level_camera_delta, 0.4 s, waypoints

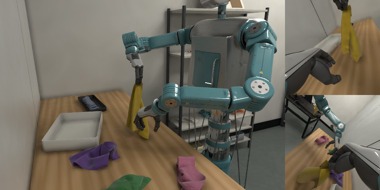R -24 240 1024, 0 100 0, 21 0 -98, 0, tips 16 44 122, 18 56 125, 4 53 123. L 20 393 841, 8 94 33, 92 6 -39, 41, tips 15 -19 124, 21 -75 125, 4 -75 125. Base. Camera 532, -1 29 96, 100 2 0

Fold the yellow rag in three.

R500500500t503518491i501484493m500496498 L460507525530485491502t500500500i500499500m500499500 B500500500
